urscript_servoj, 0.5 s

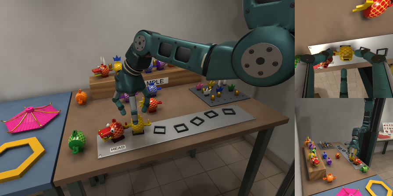R joints -3 -15 111 15 -60 155, 351 36 867, -1 -2 -100, -91 -41 2, 65, tips 0 -41 153, 35 20 153, -35 20 153. Torso joints 812. Base. Camera -40 331 1187, 65 -60 -47, -70 -72 -5
servoj([-0.0544, -0.2619, 1.9354, 0.2538, -1.0386, 2.7137])
rq_move(143)
set_thumb([0.000, -0.041, 0.153])
set_index([0.035, 0.020, 0.153])
set_middle([-0.035, 0.020, 0.153])
set_torso([0.812])
set_base([0.000, 0.000, 0.0000])

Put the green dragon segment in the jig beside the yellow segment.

servoj([-0.3799, 0.0730, 1.7449, 0.1398, -1.3034, 2.8149])
rq_move(142)
set_index([0.035, 0.021, 0.153])
set_middle([-0.036, 0.021, 0.153])
set_base([0.000, 0.000, 0.0001])
